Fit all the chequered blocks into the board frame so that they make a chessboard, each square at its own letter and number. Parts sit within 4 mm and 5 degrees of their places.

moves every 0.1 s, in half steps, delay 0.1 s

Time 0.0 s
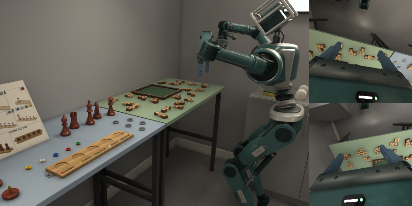C518 R618571745500600500450500413110e688529771 L573582657500600500451500413110e563539585

hold
R517506505
R544512510499500497500
R575520518498500495500
R598526524496500494500
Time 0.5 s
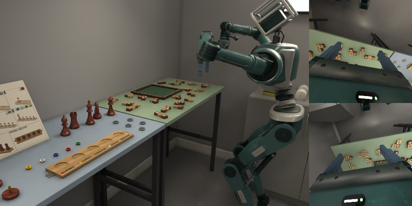C518 R625573746501600499450500413110e692531772 L573582657500600500451500413110e563539585

R588524522
R559516514497500497500
R527506507
R508502501
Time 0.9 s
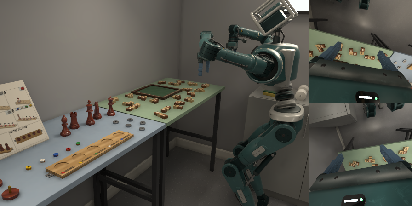C518 R641577750504600497450499413110e708540774 L573582657500600500451500413110e563539585

hold
hold
hold
B504501499
B513504498
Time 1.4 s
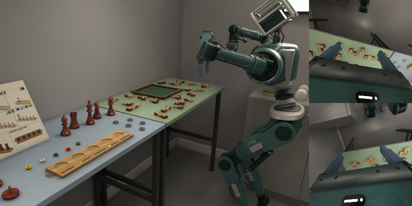C518 R641577750504600497450500413110e709541774 L573582657500600500451500413110e563539585

B526508497
B538511495
B548513493
B554515492
